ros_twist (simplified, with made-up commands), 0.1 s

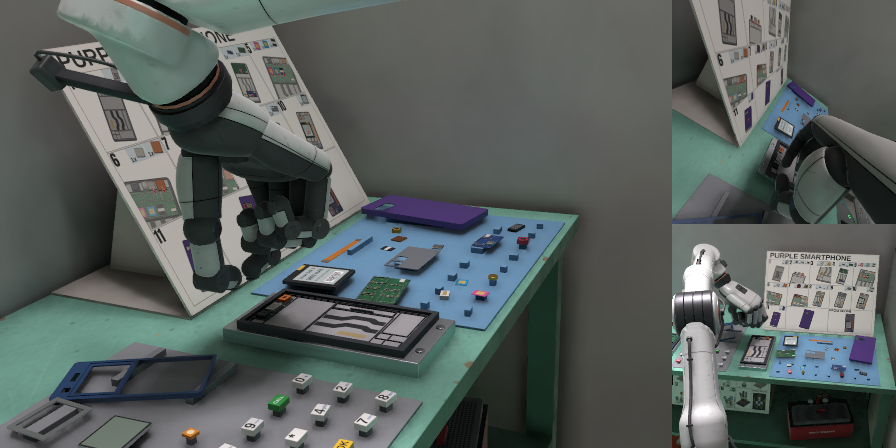R 698 90 823, 1 4 -100, -4 -100 -5, 3, tips 24 49 155, 26 84 157, 9 62 102, -14 58 91, -30 55 83. Base. Camera 281 654 1098, 47 -83 -30, -88 -47 -5

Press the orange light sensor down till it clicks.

twist: {linear: {x: -0.001, y: 0.023, z: 0.001}, angular: {x: 0.00, y: 0.00, z: 0.00}}
gripper: {position: 0.002}
thumb: {thumb_x: 0.000, thumb_y: 0.000, thumb_z: 0.000}
index: {index_x: 0.000, index_y: 0.000, index_z: 0.000}
middle: {middle_x: 0.000, middle_y: 0.000, middle_z: 0.000}
ring: {ring_x: 0.000, ring_y: 0.000, ring_z: 0.000}
little: {little_x: 0.000, little_y: 0.000, little_z: 0.000}
cmd_vel: {linear: {x: 0.000, y: 0.000}, angular: {z: 0.00}}
